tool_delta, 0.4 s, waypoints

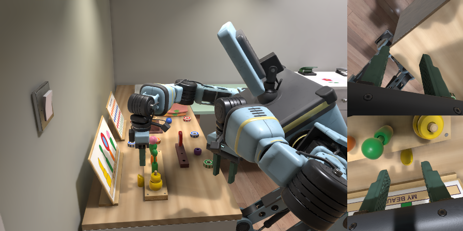R -100 529 857, 0 100 1, 12 1 -99, 46. L 161 475 686, 0 100 -1, -69 0 72, 44. Base. Camera 647, 1 39 92, 100 -2 0

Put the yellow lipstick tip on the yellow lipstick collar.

R490501597500499500500 L500500500 B500500500
